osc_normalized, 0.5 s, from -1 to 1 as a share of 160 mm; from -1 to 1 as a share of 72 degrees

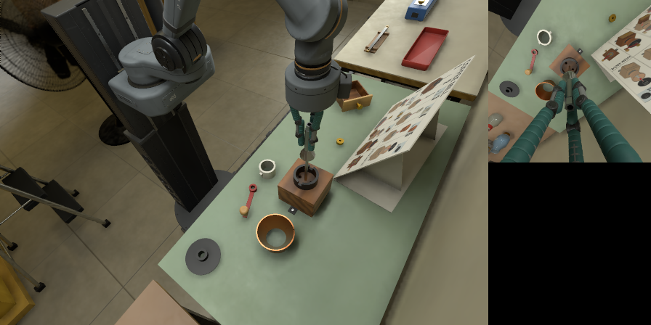R 565 47 263, 1 0 -100, 6 100 0, 16. Base. Camera 754 -335 759, -46 40 -80, 78 61 -15

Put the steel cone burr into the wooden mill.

[0.001, 0.004, -0.050, 0.000, 0.000, 0.000, 1.00, 0.000, 0.000, 0.000]
